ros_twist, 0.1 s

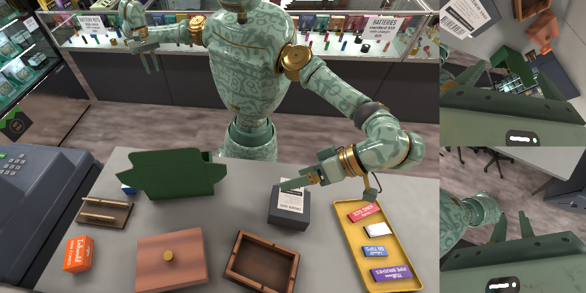R 399 -234 1088, 15 31 -94, 91 -42 1, 26. L 512 466 1095, 37 -63 -69, 85 -7 52, 110. Base. Camera 839 537 1601, -45 -44 -78, -64 76 -6

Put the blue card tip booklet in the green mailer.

right_twist: {linear: {x: 0.000, y: 0.000, z: 0.000}, angular: {x: 0.00, y: 0.00, z: 0.00}}
right_gripper: {position: 0.026}
left_twist: {linear: {x: -0.003, y: 0.056, z: -0.096}, angular: {x: 0.73, y: 0.46, z: 0.23}}
left_gripper: {position: 0.110}
cmd_vel: {linear: {x: 0.000, y: 0.000}, angular: {z: 0.00}}
